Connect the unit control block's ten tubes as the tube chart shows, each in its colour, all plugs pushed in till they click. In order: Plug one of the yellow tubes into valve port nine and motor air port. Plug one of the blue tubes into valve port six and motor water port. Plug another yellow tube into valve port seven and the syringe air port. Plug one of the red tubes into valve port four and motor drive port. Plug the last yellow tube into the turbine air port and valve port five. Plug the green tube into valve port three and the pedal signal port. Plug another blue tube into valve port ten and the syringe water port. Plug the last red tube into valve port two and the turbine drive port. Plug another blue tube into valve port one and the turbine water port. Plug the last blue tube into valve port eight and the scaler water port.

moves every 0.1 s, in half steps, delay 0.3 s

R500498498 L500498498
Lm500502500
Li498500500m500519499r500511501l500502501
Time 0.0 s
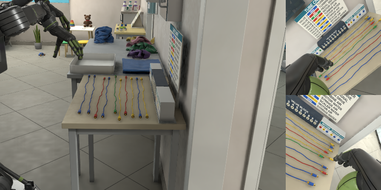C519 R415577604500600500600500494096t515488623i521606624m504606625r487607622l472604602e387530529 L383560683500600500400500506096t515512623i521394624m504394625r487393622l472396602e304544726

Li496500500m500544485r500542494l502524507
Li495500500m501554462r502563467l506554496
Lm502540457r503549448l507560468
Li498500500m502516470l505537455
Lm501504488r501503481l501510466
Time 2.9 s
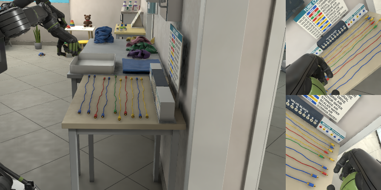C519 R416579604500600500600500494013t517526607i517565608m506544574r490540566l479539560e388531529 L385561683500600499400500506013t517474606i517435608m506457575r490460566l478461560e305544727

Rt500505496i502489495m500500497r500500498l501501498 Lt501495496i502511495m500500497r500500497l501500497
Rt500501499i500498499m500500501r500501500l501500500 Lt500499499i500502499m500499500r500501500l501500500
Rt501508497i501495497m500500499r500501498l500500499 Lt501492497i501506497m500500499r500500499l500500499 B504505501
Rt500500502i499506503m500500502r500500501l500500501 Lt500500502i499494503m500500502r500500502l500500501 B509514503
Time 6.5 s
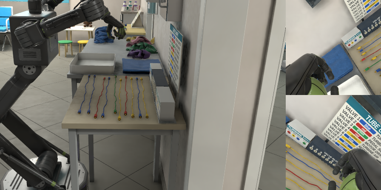C519 R463571686500600499600500505005t518532606i518562608m506543574r490540566l479539560e443525608 L423554761500600500400500495005t518468606i518438608m506457574r490460566l479461560e340539796

R498458498e500460502 L498458498e498460498
R497458496e500460502 L498456498e500460500
R497458496e500460502 L499456496e498460500
R497466496e500462502 L499464496e496462499
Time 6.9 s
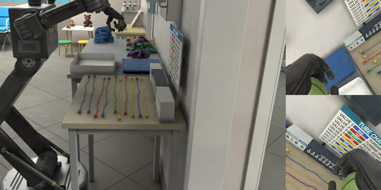C519 R464561686500600500600500505005t518532606i518562608m506543574r490540566l479539560e443515608 L423544761500600500400500495005t518468606i518438608m506457574r490460566l479461560e341529796

R498478498e503472504 L497478496e492470497
hold
R498498498
hold
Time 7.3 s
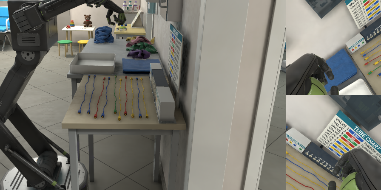C519 R464553686500600500600500505005t518532606i518562608m506543574r490540566l479539560e443507608 L424536761500600499400500495005t518468606i518438608m506457574r490460566l479461560e341520796

hold
hold
hold
R496500501502500502500
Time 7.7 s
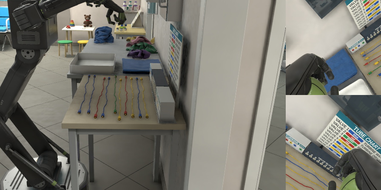C519 R463553686500600499600500505005t518532606i518562608m506543574r490540566l479539560e443505608 L423536761500600499400500495005t518468606i518438608m506457574r490460566l479461560e340519796

R493506505509500507500
R485510512516502514500e503510495
R481514521521504519500e505512495
R475516528526504525500e507520495
R470516532532506530500e509526489
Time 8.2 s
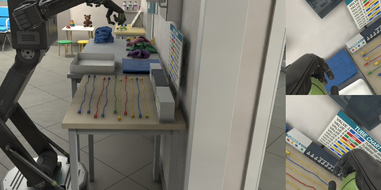C519 R463554687498600502600502505005t518532606i518562608m506543574r490540566l479539560e444507608 L423536761500600499400500495005t518468606i518438608m506457574r490460566l479461560e340519796

R467512537539510537500e508530485
R461506542544514542500e510536483
R460498546547516550500e510542483
R460486548552520557500e509546479
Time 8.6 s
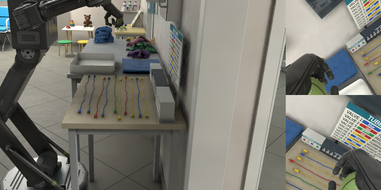C519 R457558694480596522598520503005t518532606i518562608m506543575r490540566l479539560e445511606 L423536761500600499400500495005t518468606i518438608m506457574r490460566l479461560e340519796

R466474547555526563500e507548479
R474460544556530571500e505550477
R487448538557534579500e504560473
R506434529560538585500e500560472
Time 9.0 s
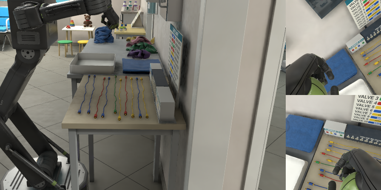C519 R448557706454569556585553505005t518532606i518562608m506543575r490540566l479539560e447519601 L423536761500600499400500495005t518468606i518438608m506457574r490460566l479461560e340519796

R528426516561540591500e496560470 Le500502500
R555428501560544597500e493570467
R578428483560546601500e489566467
R602448462558546603500e485570466
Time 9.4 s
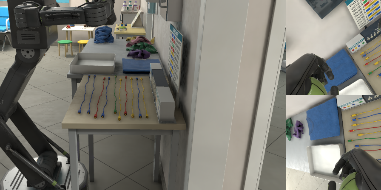C519 R445544716450507586545587519006t518532606i518562608m506543575r490540566l479539560e447530596 L424535761500600500400500495005t518468606i518438608m506457574r490460566l479461560e340519796

R621466441559548605500e481568466
R635490421561550607500e477566465
R642518402563550606500e476558469
R642552384563552605500e471560468
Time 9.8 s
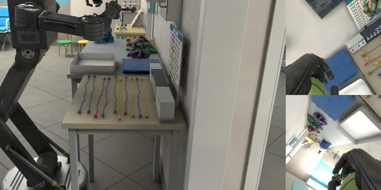C519 R463527714501447585489584553006t518532606i518562608m506543575r490540566l479539560e445544589 L423535761500600500400500495005t518468606i518438608m506457575r490460566l479461560e339518795

R632580371562554601500
R616610359560556599500
R593628352559558593500e463546469
R569640343554562584500e465534466
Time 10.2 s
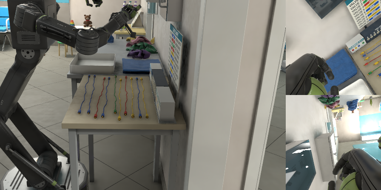C519 R497530692573447543469529590006t518532606i518562608m506543575r490540566l479539560e440557581 L423535761500600499400500495005t518468606i518438608m506457575r490460566l479461560e340519795

R545638339548564574500e465526464
R521632340544564569500e465520464
R499624345539564561500e467512466
R478618354532564554500e469510468 L498498498
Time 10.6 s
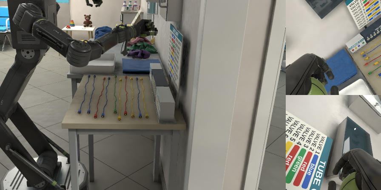C519 R519559659600504491510477597006t518532606i518562608m506543575r490540566l479539560e432567574 L424535761500600499400500495005t518468606i518438608m506457575r490460566l479461560e340519795

R462606366527562549500e472508472
R452594381522558543500e474506475
R445582394517554538500e477502477
R439570409515550534500e477502481
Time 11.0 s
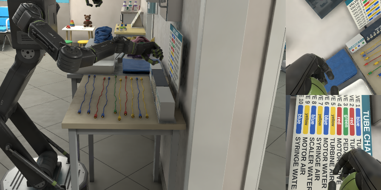C519 R520589624572554458564468569006t518532606i518562608m506543575r490540566l479539560e424571566 L423535761500600499400500495005t518468606i518438608m506457575r490460566l479461560e339519795

R441556423512544529500e479500483
R445544437507536523500e484500486
R453534450505530520500e488500487
R461524463504524516500
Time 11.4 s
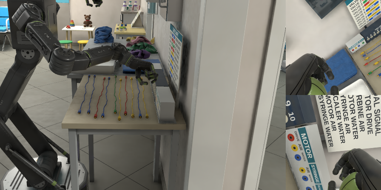C519 R507608600532578446593484533006t518532606i518562608m506543575r490540566l479539560e419572561 L424535761500600499400500495005t518468606i518438608m506457575r490460566l479461560e340519796

R472516474501518510500
R484508484501510506500
R491502493
hold
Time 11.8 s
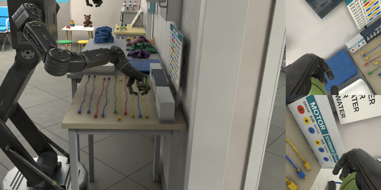C519 R496617588507584446600497509006t518532606i518562608m506543575r490540566l479539560e415572558 L423535760500600500400500495005t518468606i518438608m506457575r490460566l479461560e340519796

hold
hold
hold
hold
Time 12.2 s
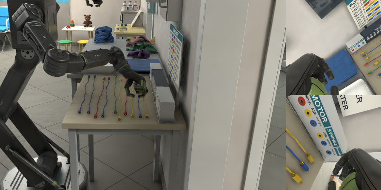C519 R493618587503584446600500505006t518532606i518562608m506543575r490540566l479539560e414572557 L423535760500600500400500495005t518468606i518438608m506457575r490460566l479461560e340519796

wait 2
Le505506503
R498498500 Le520522511
Le532532516
Le535538517
Le534532514
Le532530512
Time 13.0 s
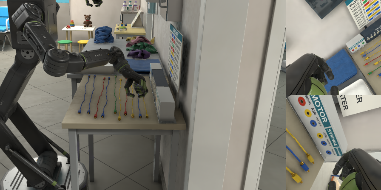C519 R493618587503584446600500505006t518532606i518562608m506543575r490540566l479539560e415572557 L423535760500600500400500495005t518468606i518438608m506457575r490460566l479461560e342521797

Le527522508
L503500495e529518508
R500500498 L519510489504500499500e537512507
R502504500 L536526483508500501500
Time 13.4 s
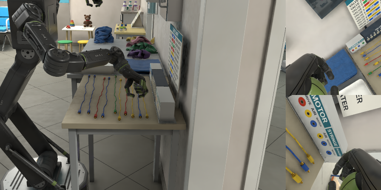C519 R493618587503584446600500505006t518532606i518562608m506543575r490540566l479539560e415572557 L424536761500600499400500495005t518468606i518438608m506457575r490460566l479461560e349528800

R504506499 L555544476510500501500
R504508499 L567554471512500500500
R502510500 L570560468514500500500
R500510500 L568560468514500500500e594530491
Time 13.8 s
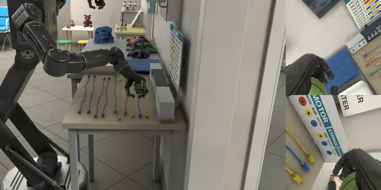C519 R494619587503584446600500505006t518532606i518562608m506543575r490540566l479539560e415572558 L429540758500600503400500495005t518468606i518438608m506457574r490460566l479461560e358531801

R498508498 L564562469514500500500e585532484
R498508498 L562564469516500498500e580534479
R498510498 L563570471514500498500e573536474
R500508500 L563570471514500498500e567538473
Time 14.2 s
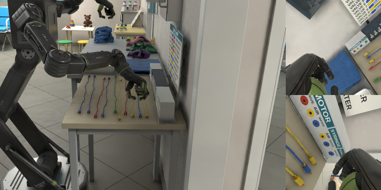C519 R494621587503584446600500505006t518532606i518562608m506543575r490540566l479539560e415573558 L445553752498599513400499494005t518468606i518438608m506457575r490460566l479461560e378538801

R500508500 L561572474514500500500e562540469
R502508500 L559572474514500500500
R502508500 L555576476514500498500
R502510500 L553578477514500498500
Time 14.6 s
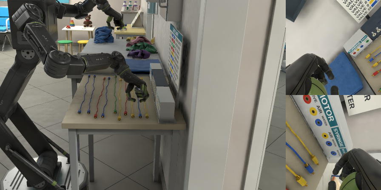C519 R495624587503584446600500505006t518532606i518562608m506543575r490540566l479539560e415574559 L460569746498597524400500494005t518468606i518438608m506457575r490460566l479461560e395546795

R502508500 L554578479514500500500
R504506499 L552580481514502500500
R506506501 L548582481514502500500
R506506501 L546584484516500498500e533532459
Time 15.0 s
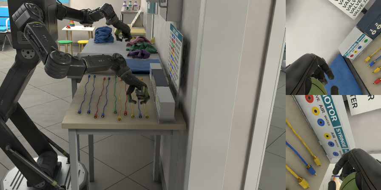C519 R496626587503584446600500505006t518532606i518562608m506543575r490540566l479539560e415575560 L472586741498594533400500494005t518468606i518438608m506457575r490460566l479461560e406555787

R506504501 L545586486514500498500e529538458
R506504501 L541588488514500500500e522546455
R506504501 L535592491514500500500e518544453
R506502499 L532586496514500498500e516534457
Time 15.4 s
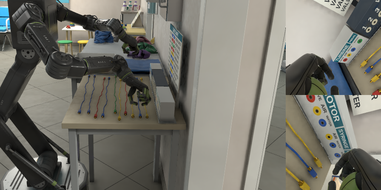C519 R497628587503584446600500505006t518532606i518562608m506543575r490540566l479539560e416575561 L484604737497590544400500494005t518468606i518438608m506457575r490460566l479461560e414563778

R504502501 L522570499510502499500
R502500502 L512548500506502499500
L505522503504500499500
hold
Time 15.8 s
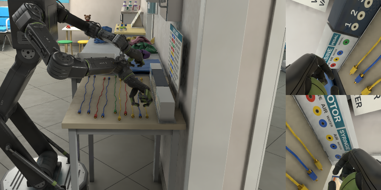C519 R499630587503584446600500505006t518532606i518562608m506543575r490540566l479539560e416576562 L491623735497585553400500494005t518468606i518438608m506457575r490460566l479461560e419572768

hold
hold
hold
L498498502
L497498505
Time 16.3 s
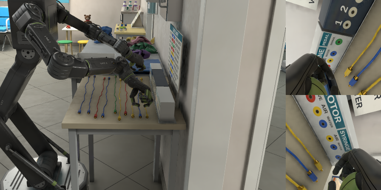C519 R499630587503584446600500505006t518532606i518562608m506543575r490540566l479539560e417576562 L493628736497584555400500495005t518468606i518438608m506457575r490460566l479461560e419575765

hold
hold
R512516513498504500500 L513520492500496500500
R524536525498508500500 L530542486500492500500
R531544532500508500500 L536550483500492500500
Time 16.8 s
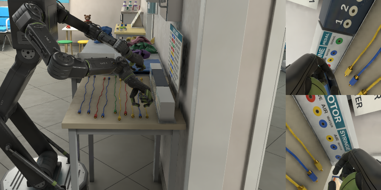C519 R499630587503584446600500505006t518532606i518562608m506543575r490540566l479539560e417576562 L493628736497584555400500494005t518468606i518438608m506457575r490460566l479461560e419574766

R528540528500506498500 L532546486500494498500
R515532518500504498500 L517536492500496498500
R503522506 L502524498
R500514502 L500514500
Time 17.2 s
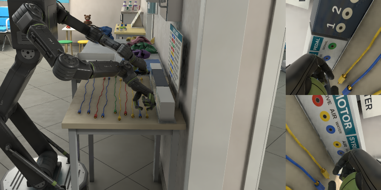C519 R504637591500584445600501500006t518532606i518562608m506543575r490540566l479539560e421580570 L498635734494584554401500490005t518468606i518438608m506457575r490460566l479461560e422578758

R502512502i500503500 L500512500
hold
Ri499504501
Ri499505501
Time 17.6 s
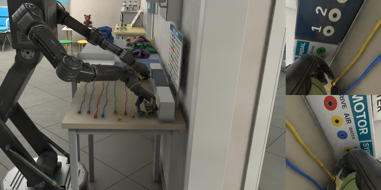C519 R506642593500584445600499498005t517532606i518560608m506543574r490540566l479539560e422583575 L500641733494584554401500488005t518468606i518438608m506457575r490460566l479461560e423580753

hold
Rt501499501i499506501
L500504502t501501501i499500500
R500502500t501501501i500502501 Lt501498501i500502500
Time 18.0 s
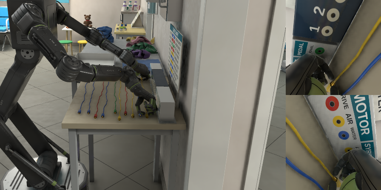C519 R506643593500584446600499498004t517532606i518559607m506543574r490540566l479539560e423583576 L500642732494584554401501488005t517468606i518438608m506457575r490460566l479461560e423580753

Rt500504501i500497501 Lt500496501i500505500
Ri500496501 L499504504
Rt501504500i501496501 Lt501497500i501505500
Ri501496501 Lt501498500i501505500
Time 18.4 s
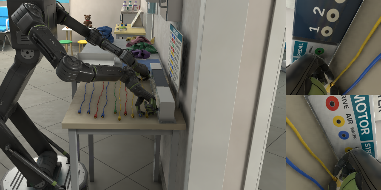C519 R505643593500584446600499498004t517533606i518560607m506543574r490540566l479539560e423583576 L500642732494584554401501488005t517467606i518439608m506457574r490460566l479461560e423581752

Rt501502500i501495500 Li501505500
Rt501499499i500499499 Lt500502500i500501500
Rt500503498i500496498m500500498r500500498l500500499 Lt500499498i500502498m500500499r500500499l500500499
Rt501506497i501494497m500500497r500500497l500500497 Lt501496497i501504497m500500497r500500497l500500497
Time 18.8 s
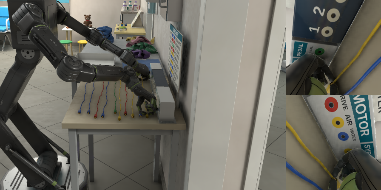C519 R506643593500584446600499499000t517536607i519555608m506543574r490540566l479539560e423583576 L501642733494584554401501488000t517464607i519444608m506457574r490460566l479461560e423580753

Rt501507497i501493497m500500497l501500497 Lt501495497i501505498l501500497
Rm500500497r500500497 Lm500500497r500500497
R494504497m500500497r500500497l501501498 L494502503t501494498m500500497r500500497l501499498
R495504493m500500497r500500497l500500498 L495502507i501506498m500500497r500500497l500500498
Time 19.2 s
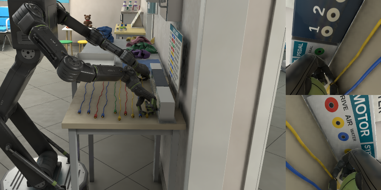C519 R506643594500584446600499498000t517536606i519555607m506543573r490540565l479539558e423583576 L501642733494584554401501488000t517464606i519445607m506456573r490460565l479461558e423580753

hold
Rm500500497r500500497l500500498 Lt501494497m500500497r500500497l500500498
hold
Rm500500497r500501497l500501498 Li500506497m500500497r500499497l500499498
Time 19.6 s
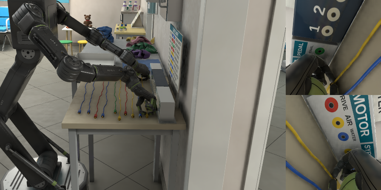C519 R506643594500584446600499499000t517536606i519554608m506544569r491540561l479540555e423583576 L501642733494584554401501488000t517464606i520445607m506456569r490460561l479460555e423580753

hold
R493502495496498501500t501506497i501494497m500501497l500501498 L492500503502504502500m500500497l500499498
R491500495494494501500r499501499 L490496501504512501500m500499498r499499499
R491496495492488501500l500501499 L488488498506522501500t501494497l500499499
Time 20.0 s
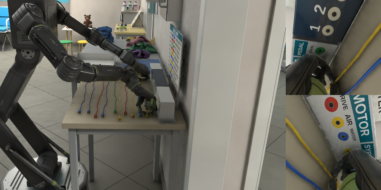C519 R506643593500584446600500499000t517536606i519554608m506544565r491540558l479540553e423583576 L501642733494584554401501488000t517464606i519446608m506456566r491460558l479460553e423580753

R489492495492482501500r499502499 L487480492506532501500i501505497m500499499r499499499e492484533
R490488499492478499500t501505498i501495498e493486477 L486478488506536499500t501495498i501505498r500498499
R490486501492478499500t500503498i500496498m500500501r500501500 L488478484506536499500
R492486503492478499500i500497499m500500502r500500502l501500502 L489480479506536499500t500496498i500504498
